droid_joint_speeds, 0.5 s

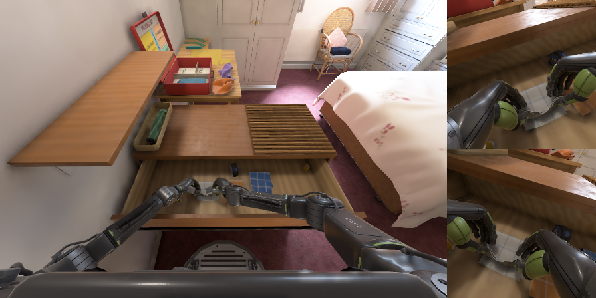R joints 38 17 -89 78 2 -42 103, 433 49 560, -3 41 -91, 100 1 -3, 10, tips 15 35 124, 21 60 125, 4 60 125, -12 59 121, -28 61 109. L joints 10 33 -43 88 24 -32 48, 434 137 561, -2 -41 -91, -100 0 3, 10, tips 15 -35 124, 21 -59 125, 4 -60 125, -13 -60 122, -27 -61 109. Torso joints 343. Base. Head 0 50. Camera 98 1 1308, 64 0 -77, 0 -100 0

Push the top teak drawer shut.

[-0.01, 0.02, 0.00, 0.05, -0.02, -0.03, 0.00, 0.73, 0.000, -0.010, 0.000, 0.000, 0.011, 0.000, 0.000, 0.011, 0.000, 0.000, 0.013, 0.000, 0.000, 0.014, 0.000, -0.03, 0.01, 0.02, 0.05, -0.02, -0.02, 0.02, 0.74, 0.001, 0.010, 0.000, 0.000, -0.011, 0.000, 0.000, -0.010, 0.000, 0.000, -0.013, 0.000, 0.000, -0.014, 0.000, 0.000, 0.000, 0.000, 0.000, 0.00, 0.00]
